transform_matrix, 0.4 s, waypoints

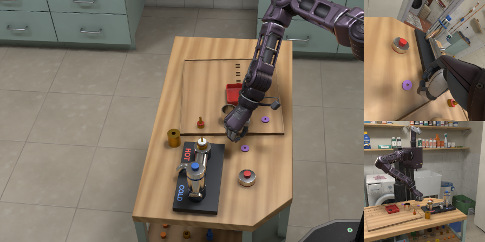R 381 -284 46, 0 0 -100, 93 37 0, 1, tips 14 26 91, 16 42 92, 6 36 62, -8 34 55, -18 33 50. Base. Camera 885 755 1319, -21 -67 -72, -93 35 -6
matrix: -0.369 0.929 -0.001 0.381 0.929 0.369 0.001 -0.284 0.001 0.000 -1.000 0.046; gripper: 0.001; thumb: 0.014 0.026 0.091; index: 0.016 0.042 0.092; middle: 0.006 0.036 0.062; ring: -0.008 0.034 0.055; little: -0.018 0.033 0.050
base: 0.000 0.000 0.000

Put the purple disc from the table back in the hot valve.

matrix: -0.519 0.855 0.000 0.368 0.855 0.519 0.003 -0.278 0.002 0.001 -1.000 0.030; gripper: 0.024; thumb: 0.013 0.013 0.092; index: 0.013 0.065 0.092
